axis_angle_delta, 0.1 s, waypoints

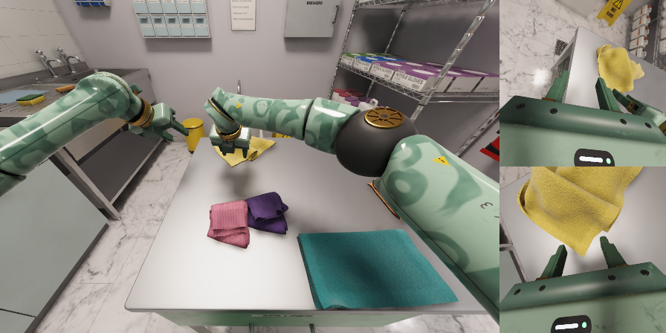R 693 51 891, 44 -3 -90, -15 -99 -4, 60. L 703 233 956, 59 -28 -76, -2 -94 33, 50. Base. Head 0 40. Camera 226 0 1221, 77 0 -64, 0 -100 0

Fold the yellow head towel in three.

right position: 0.4 0.8 -0.1; rotation: -0.47 -0.07 -0.88 3.2; gripper: 6.4
left position: 0.1 0.6 0.1; rotation: -0.08 -0.98 0.18 0.7
base: 0.0 0.0 -0.1
head: 1.0 0.1
